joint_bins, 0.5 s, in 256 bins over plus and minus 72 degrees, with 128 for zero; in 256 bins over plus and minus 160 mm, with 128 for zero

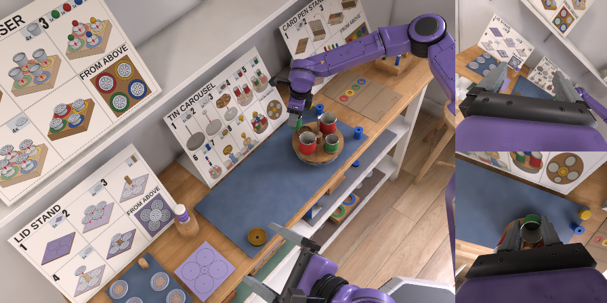R joints 124 67 40 89 79 75 -1, 544 -456 125, 16 -2 -99, -8 -100 0, 41. L joints 152 77 57 130 69 41 54, 518 183 478, 83 -49 -26, -35 -83 44, 94. Torso joints 756. Camera 423 466 1173, 24 -57 -79, -97 -20 -15

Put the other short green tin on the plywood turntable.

131 135 125 136 122 127 128 84 128 128 128 128 128 128 128 255 128
